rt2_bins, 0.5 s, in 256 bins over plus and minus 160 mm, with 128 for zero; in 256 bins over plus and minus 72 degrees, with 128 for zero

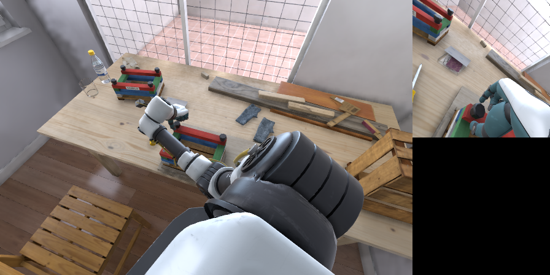R 484 -391 161, 0 0 -100, 31 -95 0, 26, tips 15 19 124, 15 75 125, 6 44 71, -10 41 61, -22 40 56. Base. Head -51 54. Camera 38 -60 793, 37 -45 -81, -77 -64 0

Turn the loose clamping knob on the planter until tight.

0 128 128 128 127 128 230 186 128 128 128 128 128 128 128 128 129 128 128 130 128 128 131 128 128 128 128 128
